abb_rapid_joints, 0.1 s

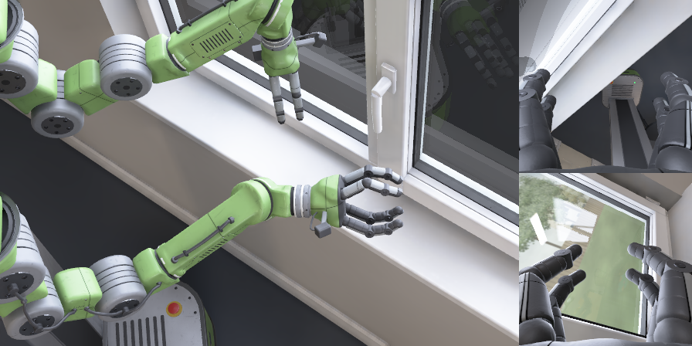R joints -19 -6 46 69 105 40 25, 722 -116 1169, 98 -21 3, -6 -40 -91, 53, tips 18 -35 146, 18 35 147, -18 35 147, -18 -35 147. L joints 0 14 90 13 110 159 -160, 566 198 1138, 0 0 -100, 0 -100 0, 126, tips 18 74 147, 18 -74 147, -18 -74 147, -18 74 147. Torso joints 789. Camera 564 -813 2555, -5 50 -86, 98 -13 -12
T_ROB_R: MoveAbsJ [-18.9,-6.4,45.9,69.0,104.7,40.5,24.7], vmax, fine, tool0;
T_ROB_R: g_MoveTo 53.4;
T_ROB_R: Set_thumb [18.4,-34.8,146.4];
T_ROB_R: Set_index [18.4,34.5,146.9];
T_ROB_R: Set_middle [-18.4,34.5,146.9];
T_ROB_R: Set_ring [-18.4,-34.6,146.9];
T_ROB_L: MoveAbsJ [0.0,13.6,89.8,13.4,110.2,159.2,-159.8], vmax, fine, tool0;
T_ROB_L: g_MoveTo 126.1;
T_ROB_L: Set_thumb [18.4,74.0,146.6];
T_ROB_L: Set_index [18.4,-74.1,146.5];
T_ROB_L: Set_middle [-18.4,-74.1,146.5];
T_ROB_L: Set_ring [-18.4,74.1,146.5];
Set_torso [788.5];

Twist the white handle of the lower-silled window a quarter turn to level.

T_ROB_R: MoveAbsJ [-14.8,-11.8,47.8,70.5,110.1,21.1,20.3], vmax, fine, tool0;
T_ROB_R: g_MoveTo 53.8;
T_ROB_R: Set_index [18.4,34.9,147.0];
T_ROB_R: Set_middle [-18.4,34.9,147.0];
T_ROB_R: Set_ring [-18.4,-34.9,147.0];
